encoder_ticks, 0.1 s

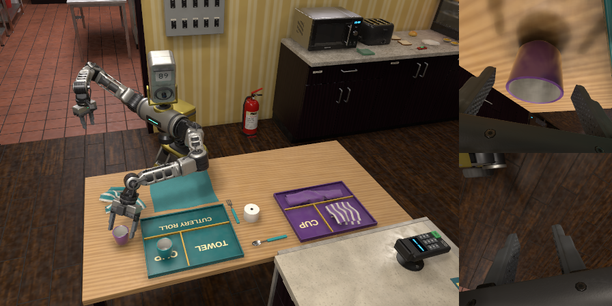R joints 147 55 -120 115 -55 95 -47, 345 -241 183, 0 0 -100, 99 16 0, 40. L joints 106 54 -109 81 77 -64 49, 608 381 60, 50 16 -85, -30 95 0, 92. Torso joints 290. Base. Camera 1103 1322 1178, -63 -51 -58, -65 76 4
3724,2678,678,3354,1419,3133,1518,40,3259,2661,812,2966,2926,1319,2602,92,290,0,0,2048

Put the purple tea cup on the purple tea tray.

3725,2678,678,3354,1419,3133,1518,40,3238,2651,812,2943,2922,1339,2597,92,290,0,0,2048
